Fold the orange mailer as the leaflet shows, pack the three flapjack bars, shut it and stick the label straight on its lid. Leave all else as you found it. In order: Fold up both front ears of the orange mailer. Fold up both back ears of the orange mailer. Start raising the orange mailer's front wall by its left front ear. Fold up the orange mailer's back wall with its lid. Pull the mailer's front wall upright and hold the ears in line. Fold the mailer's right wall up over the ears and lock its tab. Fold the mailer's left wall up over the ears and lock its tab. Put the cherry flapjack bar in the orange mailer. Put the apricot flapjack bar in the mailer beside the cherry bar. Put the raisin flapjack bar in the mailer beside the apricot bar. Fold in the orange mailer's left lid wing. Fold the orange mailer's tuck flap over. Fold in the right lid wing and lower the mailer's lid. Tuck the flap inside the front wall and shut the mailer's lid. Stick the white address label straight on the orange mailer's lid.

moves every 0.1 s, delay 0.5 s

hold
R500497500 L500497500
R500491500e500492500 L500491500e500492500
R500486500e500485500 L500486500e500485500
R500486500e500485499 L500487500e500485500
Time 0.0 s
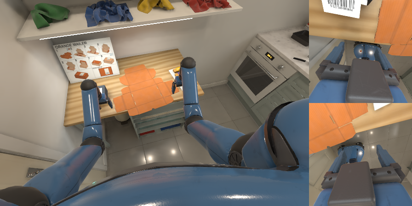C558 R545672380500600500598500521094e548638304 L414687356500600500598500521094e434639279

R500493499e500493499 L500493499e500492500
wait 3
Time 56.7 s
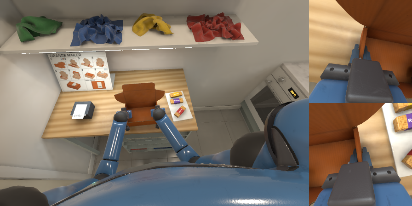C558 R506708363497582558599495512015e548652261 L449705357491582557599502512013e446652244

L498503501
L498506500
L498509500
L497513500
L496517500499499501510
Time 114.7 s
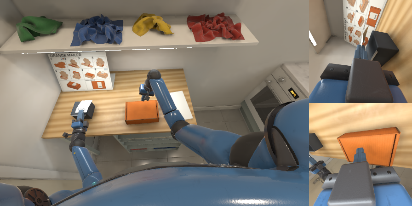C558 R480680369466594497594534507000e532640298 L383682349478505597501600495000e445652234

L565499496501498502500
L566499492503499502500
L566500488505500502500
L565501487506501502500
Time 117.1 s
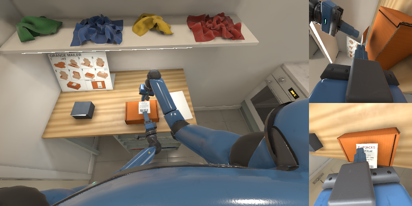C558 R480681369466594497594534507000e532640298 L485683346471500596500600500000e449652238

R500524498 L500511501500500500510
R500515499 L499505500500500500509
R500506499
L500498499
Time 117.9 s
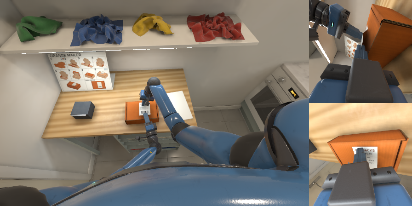C558 R480694368466594497594534507000e532641296 L485690347471500596500600500007e452652241

L493503469500515500500
L493513480500518500500
L496521497500517500500
L500517507500511500500
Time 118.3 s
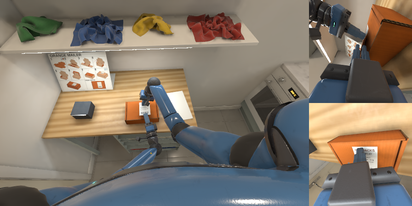C558 R480694368466594497594534507000e533641296 L485690344471500596500600500008e452652240

R501503499 L502508509
R501502491 L502502506
R502503481
R502504470
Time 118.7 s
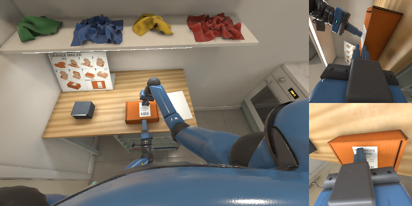C558 R480694368466594498594534507000e533641297 L484694336492500600500600500008e441652230

R502504464
R503504462
R503504465
R502503475
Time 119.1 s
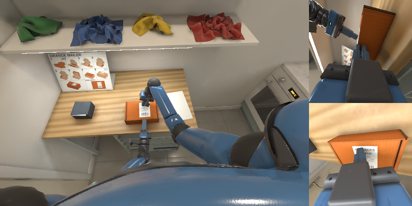C558 R480694365466594498594535507000e533642295 L484697337498500600500600500008e441652229

R501503484
hold
L500499502
hold
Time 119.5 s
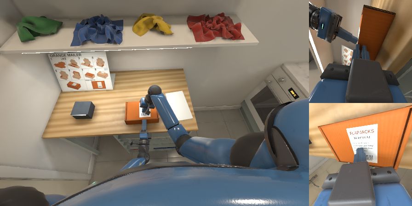C558 R481694352466594499594534507000e537647284 L484697337498500600500600500009e441652229

R500502497
R500500497499499500510 L499499500500500500511
R501489497503500502500 L496495493500501500500
R503475499508501504530 L491491484501501499527
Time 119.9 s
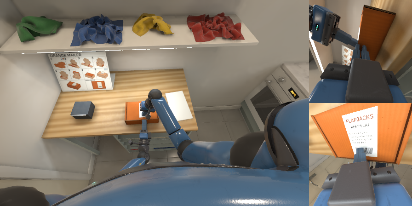C558 R481694347466594499594534507000e539649278 L484697337498500600500600500008e441652229

R510466504510503505500 L480486481502499498500
R518464508511505506540 L471481483503497498532
R525465510510507505528 L465479487504494498500
R527468511509508504500 L462478491504492498500
R525476511507507503500 L466481495503492498500
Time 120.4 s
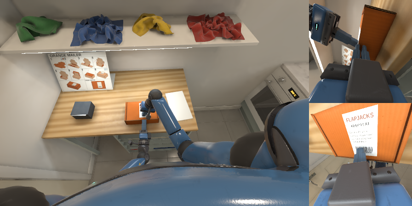C558 R482693346465594500593535508000e540649276 L483696336499500600500600500008e440652227

R521484508505505502500 L472486498503493498500
R513490505503504501500 L482491499502495499500
R507495503 L491495499501497500500
R502498501501501500500
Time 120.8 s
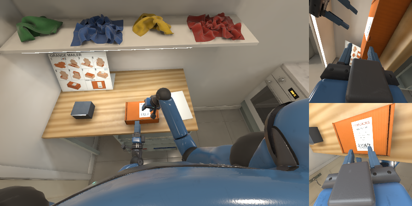C558 R489677350458589518591541508049e545651271 L472689329494497600503600504050e432650218

hold
hold
hold
L487493498501496499500
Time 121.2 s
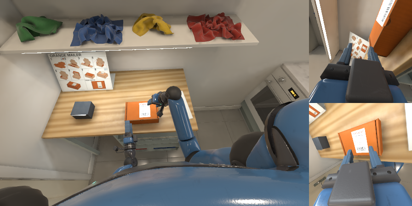C558 R498669353457586528590544504049e547651267 L459682328485493599505600508050e430648211

L472486496502493498500
L463483496503490498500
L460483496504488499500
L466485498503489499500
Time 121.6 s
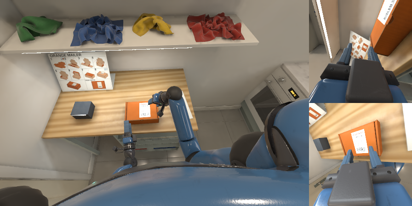C558 R498669353457585530590544503049e547651267 L459682328483493598505600508050e430648211

L475489500502492499500
L487494500
L496499500501498500500
hold
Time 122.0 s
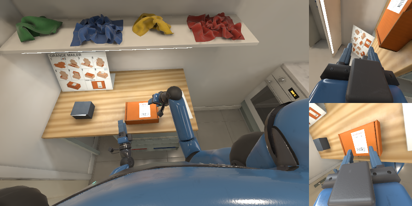C558 R498669353457585530590544503049e547651267 L448677326474491596506599511050e431647206

L500500500
hold
hold
hold
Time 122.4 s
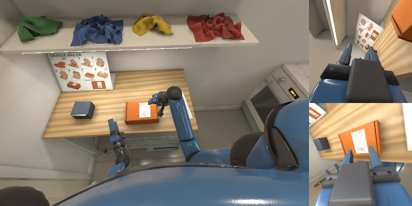C558 R498669353457585530590544503049e547651267 L437673326463488592506599515050e434646203

hold
hold
hold
hold
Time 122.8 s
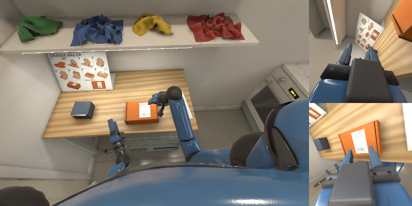C558 R498669353457585530590544503049e547651267 L437673326462488592505599516050e434646204

hold
hold
hold
hold
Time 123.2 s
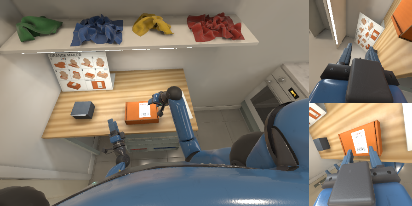C558 R498669353457585530590544503049e547651267 L437673326462488592505599516050e434646204

hold
hold
hold
hold
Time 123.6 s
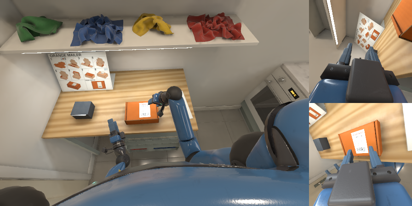C558 R498669353457585530590544503049e547651267 L437673326462488592505599516050e434646204

done
